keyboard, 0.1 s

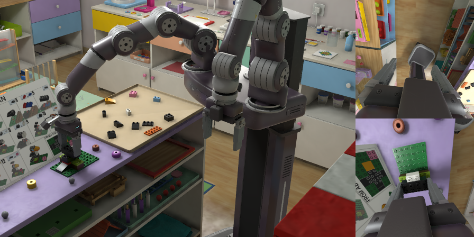R -382 945 1594, 0 100 1, 80 0 -60, 62. L 136 702 1249, 0 100 0, -76 0 65, 94. Base. Camera 1777, 1 45 89, 100 -1 0

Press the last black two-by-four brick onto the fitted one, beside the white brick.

R> f1 x11
